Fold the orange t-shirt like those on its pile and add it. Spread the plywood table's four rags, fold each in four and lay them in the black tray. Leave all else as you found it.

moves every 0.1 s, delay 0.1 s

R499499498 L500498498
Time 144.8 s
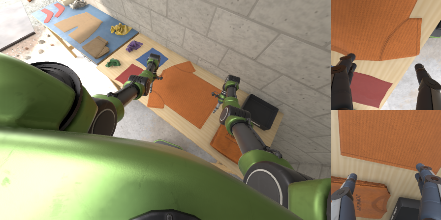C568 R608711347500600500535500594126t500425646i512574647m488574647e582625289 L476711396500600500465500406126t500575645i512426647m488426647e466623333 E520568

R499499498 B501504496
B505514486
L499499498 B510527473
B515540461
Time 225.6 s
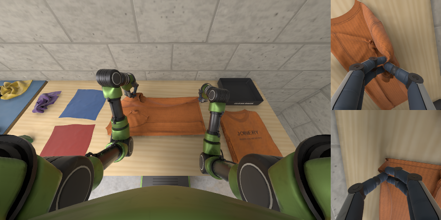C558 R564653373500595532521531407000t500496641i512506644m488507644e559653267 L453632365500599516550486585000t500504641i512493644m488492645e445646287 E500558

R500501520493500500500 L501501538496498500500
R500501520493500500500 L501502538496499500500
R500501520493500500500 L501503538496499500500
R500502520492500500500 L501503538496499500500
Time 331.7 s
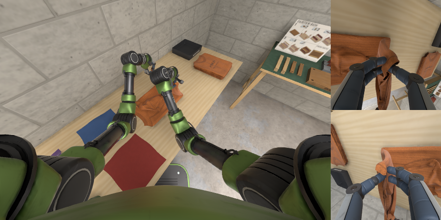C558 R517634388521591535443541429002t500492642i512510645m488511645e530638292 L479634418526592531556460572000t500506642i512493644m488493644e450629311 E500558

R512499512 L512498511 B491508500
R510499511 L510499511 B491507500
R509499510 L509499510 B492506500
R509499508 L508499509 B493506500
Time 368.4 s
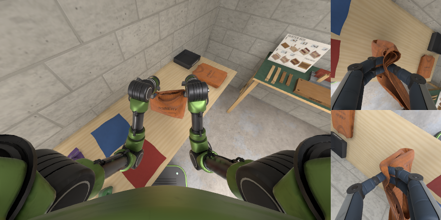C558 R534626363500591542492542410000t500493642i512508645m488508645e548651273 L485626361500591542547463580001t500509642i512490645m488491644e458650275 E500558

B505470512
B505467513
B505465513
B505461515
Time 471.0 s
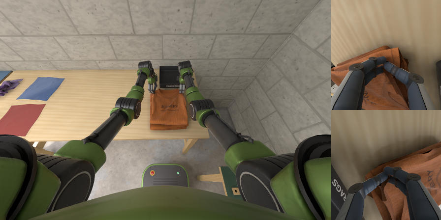C558 R536676404500594465488465407000t500496641i512505644m488507645e545614321 L477676404501594466546530584000t500505641i512492645m488493644e457613323 E500558

hold
L500499498
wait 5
L499498497
hold
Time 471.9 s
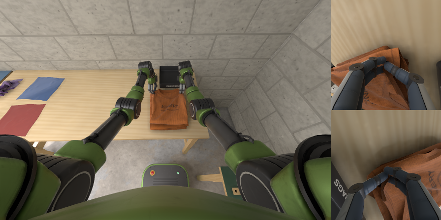C558 R536676405500594465488466407000t500496641i512505644m488507645e545613322 L477676404501594466546530584000t500505641i512492645m488493644e457613322 E500558

hold
hold
L500500498
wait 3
R500499499501500500500
R500499499502500500500 L500499499501500500500t500487493i500513494m500513494
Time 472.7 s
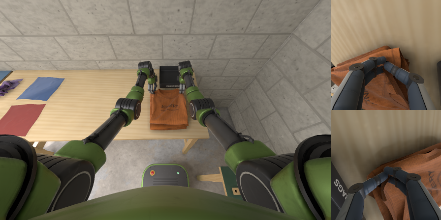C558 R536676405500594465488466407000t500496641i512505644m488507645e545613322 L477676404501594466546530584000t500505641i512492645m488493644e456613322 E500558

Rt500510495i500492496m500489495 L500499499502500500500t500490496i500510496m500510496
R500499499503500500500t500499501i500501500m500498499 L500499500503500500500t500491496i500509496m500509496
Rt500492504i500507502m500505501 L500499500503500500500t500495499i500506498m500506498
R500498500503500500500t500488504i500510502m500508501 L500498500503500500500t500504502i500499500m500499500
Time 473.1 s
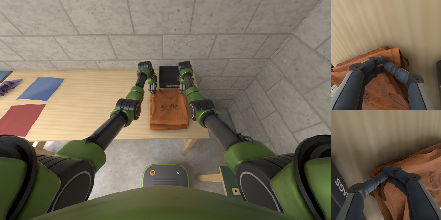C558 R536676405500595467488468406000t500495642i512505644m488508645e545615320 L477676404501595468546528584000t500505641i512492645m488492645e456615321 E500558

R500498500503500500500t500488504i500509502m500508502 L500498500t500510504i500494502m500494502
R500498501t500493501i500506501m500506501 L500498501503500500500t500512504i500492502m500492502
R500498501503500500500i500504500 L500498501503500500500t500511503i500492501m500490502
R500499501503500500500t500497500i500504500m500503500 L500498501504500500500t500506501i500495500m500492501
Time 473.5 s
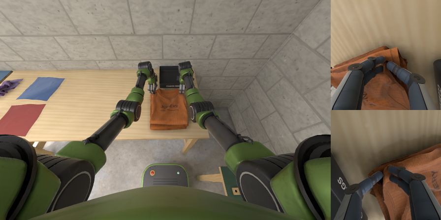C558 R536676406500595470488470405015t500483646i512515646m488516647e545617319 L477676405501595470546526585010t500514645i512487647m488487646e456616320 E500558

R500499501504500500500t500497500 L500498501t500504500i500496500m500495500
R500498501504500500500t500496500i500504500m500504500 L500498502504500500500t500504500i500497500
R500497502504500500500m500503500 L500498502t500504500i500497500m500498500
R500497502504500500500t500496500i500504500m500504500 L500498502504500500500t500504500i500496500m500497500
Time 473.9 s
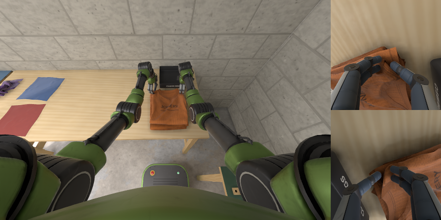C558 R536676406500596473488473404021t500481645i512518646m488518647e546618318 L477675406501596473546523586020t500519646i512482647m488481647e456617319 E500558

R500497502504500500500 L500497502504500500500
R500497502504501500500t500496500i500504500m500504500 L500496502504500500500t500503500i500496500m500497500
R500495502505501500500 L499494502505500500500t500503500m500497500
R500491502506501500500t500497500i500504500m500504500 L499491502506501500500t500503500i500496500m500496500
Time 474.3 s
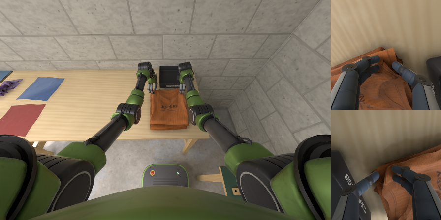C558 R536675408500597477488477403029t500477645i512522646m488522647e546620317 L477675407501597477546520587028t500523646i512478647m488478647e456619318 E500558

R500485502507502500500t500498500 L499485502508502500500t500503500
R500478501509502500500t500497500i500503500m500503500 L499478501509503500500t500503500i500497500m500497500
R500471499510504500500 L496470498510505500500i500498500
R501465495510505499500t500498500i500502500m500502500 L493465494510507500500t500502500i500498500m500498500
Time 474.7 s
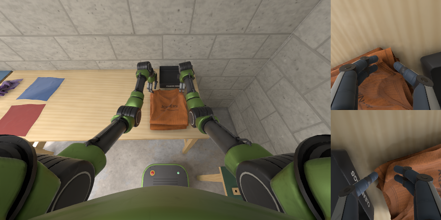C558 R536671409500599484486485402036t500473645i512526646m488526647e546623314 L477671408500599485547513587035t500527646i512475647m488475647e456622316 E500558

R503464488509505499500 L487464487509509500500
R505466482507505500500 L482466481507510499500
R507470477506505500500 L478470475506510499500
R507472475505505500500 L477472474505509500500
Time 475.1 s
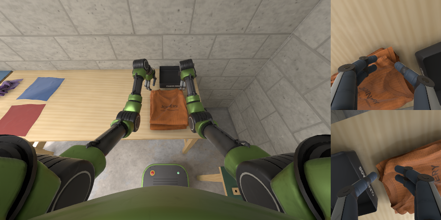C558 R537661407500600495481495402039t500472645i512527647m488528647e546628310 L473661406500600495554504584039t500528646i512473647m488473647e454628311 E500558

R507477477 L480477476503508500500
R505482481502503500500 L484482480502506500500
R503489487501502500500 L490489487501504500500
R502494493 L494494493
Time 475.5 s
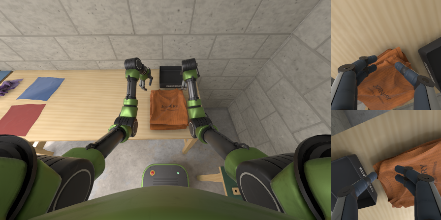C558 R539653400500600499477499403039t500472645i512528647m488528647e547633305 L467653399500600500562500579039t500528646i512473647m488473647e450632306 E500558

hold
hold
hold
R500499499
B501502500
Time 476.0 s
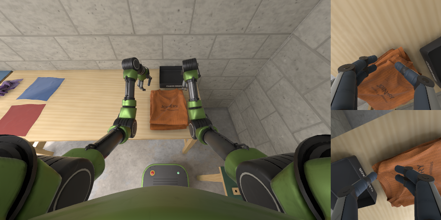C558 R539652399500600500476500403039t500472645i512528647m488528647e547633304 L465652398500600500563500577039t500528646i512473647m488473647e449633305 E500558

B502505501
B503510502
B504514503
B505518504
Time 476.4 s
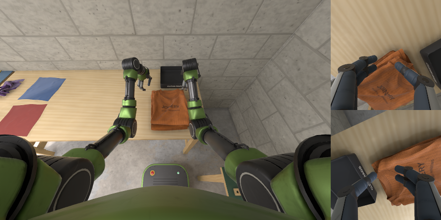C558 R539652399500600500476500403039t500472645i512528647m488528647e546633304 L465652398500600500563500577039t500528646i512473647m488473647e449633306 E500558

B507521505
B508525505
B509529505
B510533506
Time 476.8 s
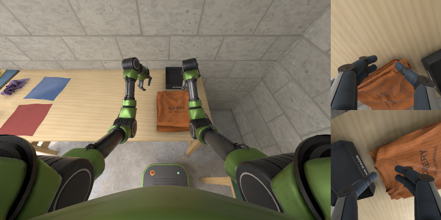C558 R539652399500600500476500403039t500472645i512528647m488528647e548633304 L465652398500600500563500577039t500528646i512473647m488473647e451633305 E500558

B511536508
B512539509
B514543509
B515546509
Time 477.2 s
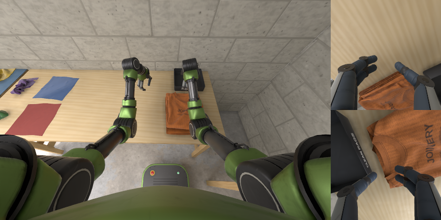C558 R539652399500600500476500403039t500472645i512528647m488528647e549633303 L465652398500600500563500577039t500528646i512473647m488473647e452633305 E500558

B515549510
B516552511
B517555511
B518557511
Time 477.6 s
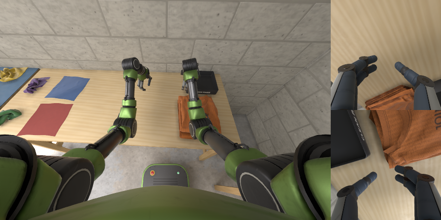C558 R539652399500600500476500403039t500472645i512528647m488528647e546633304 L465652398500600500563500577039t500528646i512473647m488473647e449633306 E500558

B518559512
B519562513
B520564513
B520566514
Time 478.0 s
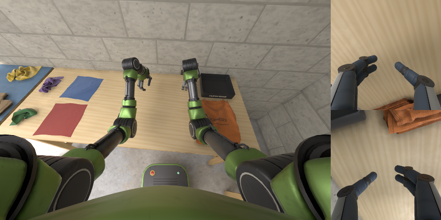C558 R539652399500600500476500403039t500472645i512528647m488528647e550633303 L465652398500600500563500577039t500528646i512473647m488473647e453633305 E500558

B520568514
B521569514
B522570514
B522571515
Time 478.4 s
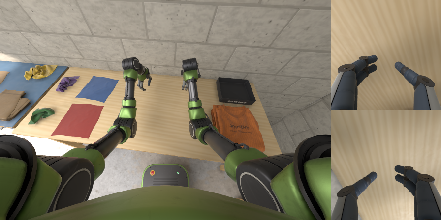C558 R539652399500600500476500403039t500472645i512528647m488528647e551633303 L465652398500600500563500577039t500528646i512473647m488473647e454633305 E500558

B522572515
B522573515
B522573515
B522574515
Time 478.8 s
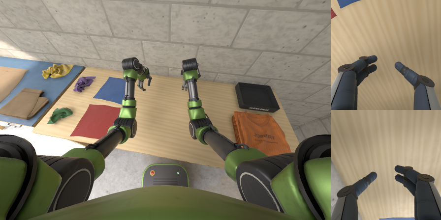C558 R539652399500600500476500403039t500472645i512528647m488528647e547633304 L465652397500600500563500577039t500528646i512473647m488473647e449633305 E500558

B522573515
B523573515
B523572515
B522572515
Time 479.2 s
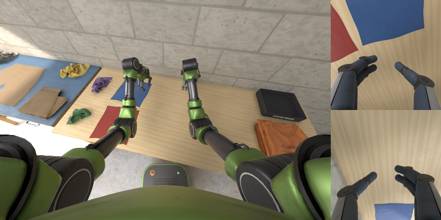C558 R539652399500600500476500403039t500472645i512528647m488528647e551633303 L465652398500600500563500577039t500528646i512473647m488473647e454633305 E500558

B521571515
B521570514
B521569514
B521567514
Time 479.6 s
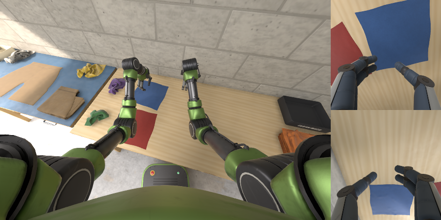C558 R539652399500600500476500403039t500472645i512528647m488528647e551633303 L465652397500600500563500577039t500528646i512473647m488473647e454633304 E500558

B520565513
B519563513
B519561513
B518559512
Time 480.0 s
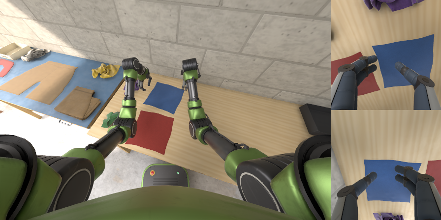C558 R539652398500600500476500403039t500472645i512528647m488528647e551633302 L465652397500600500563500577039t500528646i512473647m488473647e453633304 E500558

B517556511
B517554511
B516551511
B515548510
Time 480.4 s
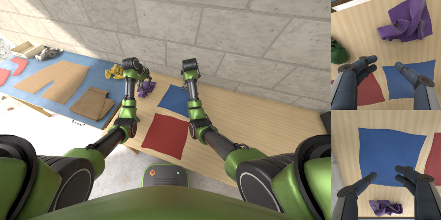C558 R539652399500600500476500403039t500472645i512528647m488528647e550633303 L465652398500600500563500577039t500528646i512473647m488473647e453633305 E500558

B514544509
B513541508
B512538508
B511535507
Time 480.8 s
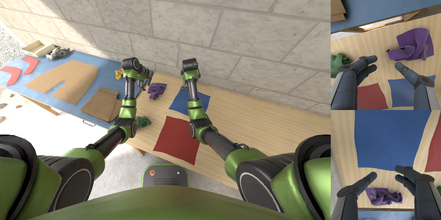C558 R539652398500600500476500403039t500472645i512528647m488528647e549633303 L466652397500600500563500577039t500528646i512473647m488473647e452633305 E500558

B510531506
B508528506
B507524505
B506520504
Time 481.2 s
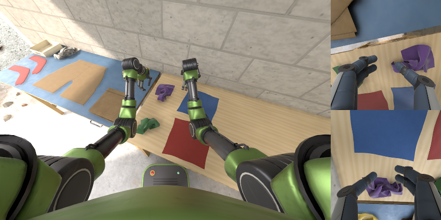C558 R539652398500600500476500403039t500472645i512528647m488528647e549633303 L466652397500600500563500577039t500528646i512473647m488473647e451633305 E500558

B505515503
B504512503
B503508502
hold
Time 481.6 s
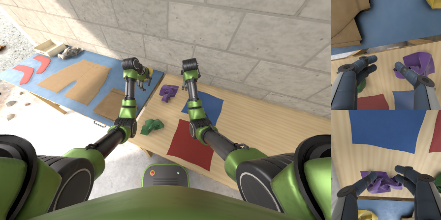C558 R539652399500600500476500403039t500472645i512528647m488528647e547633304 L466652397500600500563500577039t500528646i512473647m488473647e450633305 E500558

hold
hold
B501499500
B508496503
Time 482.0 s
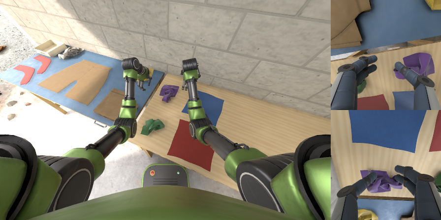C558 R539652399500600500476500403039t500472645i512528647m488528647e546633304 L465652398500600500563500577039t500528646i512473647m488473647e449633306 E500558

B520490507
B532483510
B537480511
B534481510
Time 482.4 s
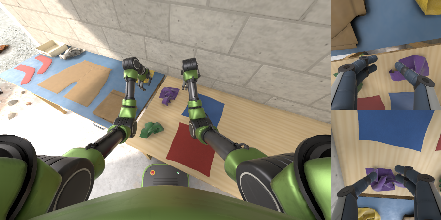C558 R539652400500600500476500403039t500472645i512528647m488528647e547633305 L466652398500600500563500577039t500528646i512473647m488473647e450633307 E500558

B525486507
B512493504
hold
hold
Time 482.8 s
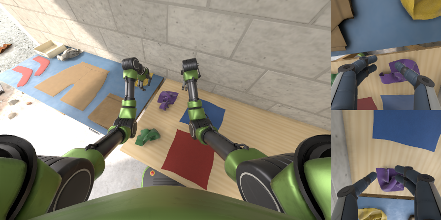C558 R538653397500600499476499403039t500472645i512528647m488528647e545633302 L465652396500600500563500577039t500529646i512473647m488473647e448633303 E500558

hold
hold
hold
hold
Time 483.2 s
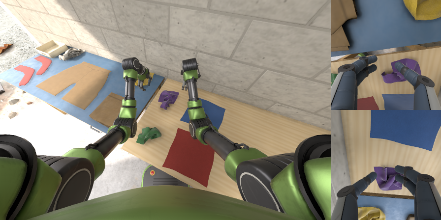C558 R539652399500600500476500403039t500472645i512528647m488528647e547633305 L466652398500600500563500577039t500529646i512473647m488473647e450633306 E500558

hold
hold
hold
hold
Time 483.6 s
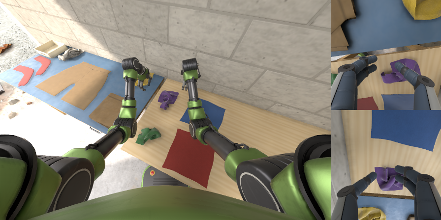C558 R539652399500600500476500403039t500472645i512528647m488528647e547633304 L465652397500600500563500577039t500529646i512473647m488473647e449633306 E500558

hold
hold
hold
hold
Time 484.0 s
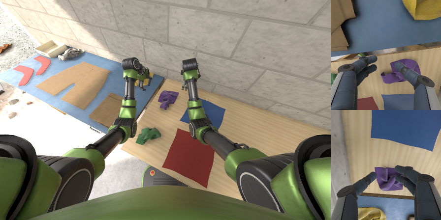C558 R539652399500600500476500403039t500472645i512528647m488528647e547633304 L465652398500600500563500577039t500529646i512473647m488473647e449633305 E500558

L499499498500501501500
L498500499501502502500
L496500500502504504500
L494500501503506507500
L491499501504508510500
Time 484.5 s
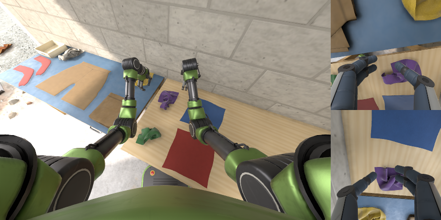C558 R539652399500600500476500403039t500472645i512528647m488528647e547633304 L465652398498600501565500576039t500529646i512473647m488473647e450633305 E500558

L489499501504511512500
L487498502505513515500
L485497502506516517500
L484496504506518520500
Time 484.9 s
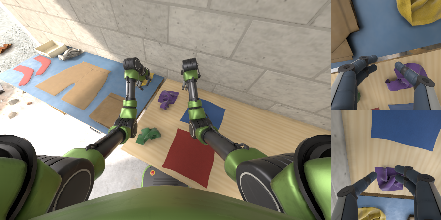C558 R539652399500600500476500403039t500472645i512528647m488528647e547633304 L461652399487599506572505569039t500529646i512473647m488473647e450633305 E500558

L483494505506520522500
L483492506506522524500
L483490506506525525500
L484487507506527527500
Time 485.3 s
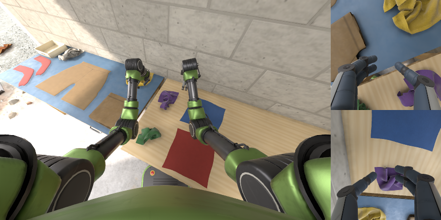C558 R539652399500600500476500403039t500472645i512528647m488528647e547633304 L456650401467593517582519554039t500529646i512473647m488473647e452634304 E500558

L485484508505529529500
L488481509504531530500
L491480509503532532500
L494478509502534533500
